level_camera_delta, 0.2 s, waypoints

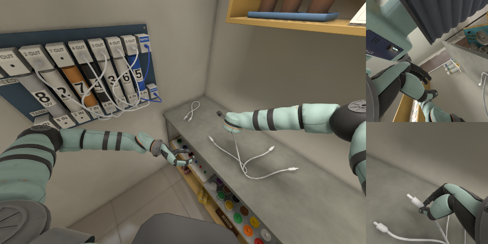R 259 495 455, -14 94 32, 91 0 41, 0, tips 14 32 103, 13 48 105, 6 38 52. L 25 428 260, 95 16 26, -29 21 94, 25, tips 13 -21 104, 18 -59 105, 3 -58 105. Base. Head 10 42. Camera 1499, 0 69 72, 100 0 0

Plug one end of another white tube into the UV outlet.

R512477482499500500500t506538475i509464475m500500500 L500500500500500500501t500500500i500501500m500500500 B500500500
